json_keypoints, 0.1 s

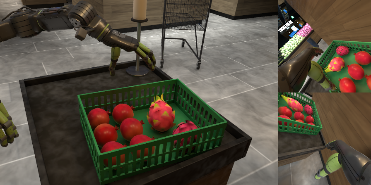R 465 30 186, 0 0 -100, 100 0 0, 96, tips 15 -12 123, 21 106 124, 4 106 125, -13 107 122, -28 104 102. L 698 369 227, 26 7 -96, -95 -18 -27, 96, tips 15 19 119, 21 -113 120, 4 -114 121, -12 -114 118, -28 -110 98. Camera 908 -288 563, -23 82 -52, 96 29 4
{"right": {"points": [465.7, 30.5, 306.3, 407.4, 30.3, 186.4, 523.4, 30.4, 186.2], "thumb": [14.9, -12.0, 123.1], "index": [21.1, 105.6, 124.2], "middle": [3.9, 106.3, 125.3], "ring": [-12.6, 106.7, 121.6], "little": [-28.2, 104.3, 102.2]}, "left": {"points": [667.4, 359.8, 342.5, 643.3, 358.5, 211.4, 753.2, 379.1, 242.4], "thumb": [15.0, 19.2, 119.4], "index": [20.8, -112.9, 120.2], "middle": [3.8, -113.6, 121.2], "ring": [-12.4, -114.1, 117.6], "little": [-27.7, -109.9, 98.4]}}

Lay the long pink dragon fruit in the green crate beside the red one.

{"right": {"points": [466.0, 30.3, 306.3, 407.8, 30.1, 186.4, 523.8, 30.1, 186.2]}, "left": {"points": [626.2, 352.9, 353.7, 593.3, 348.8, 224.6, 705.4, 368.1, 247.6], "thumb": [14.7, 19.6, 119.2], "index": [20.9, -112.9, 120.3], "middle": [3.8, -114.1, 121.5], "ring": [-12.9, -113.9, 116.9], "little": [-28.0, -111.2, 97.9]}}
